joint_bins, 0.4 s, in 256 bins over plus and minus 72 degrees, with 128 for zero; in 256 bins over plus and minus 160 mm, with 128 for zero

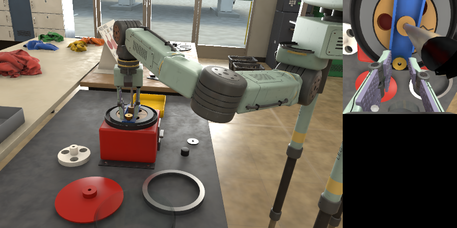R joints -50 96 79 104 -99 -100 26, 712 -22 177, 0 0 -100, -99 -15 0, 29. Torso joints 616. Base. Camera 568 794 554, 1 -91 -42, -100 -4 6

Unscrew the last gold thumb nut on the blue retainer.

128 128 128 128 128 128 128 34 128 128 128 128
